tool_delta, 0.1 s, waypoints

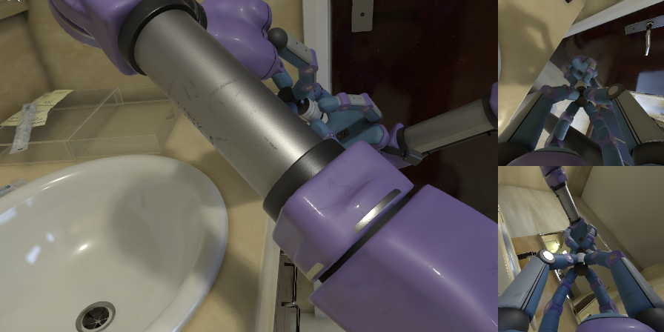R 67 254 534, -52 -64 -56, -19 -55 81, 24, tips 0 -21 178, 21 0 178, 0 22 178, -22 0 178. L 24 202 489, 53 64 56, -4 -64 77, 18, tips 0 20 177, 19 0 177, 0 -18 177, -19 1 177. Camera 1161, -6 53 85, 99 11 0

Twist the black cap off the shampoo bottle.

R500500501500500500483t500520487i473501482m499471481r529501481 L500499503500501501486t500481488i471501480m500527483r529499481
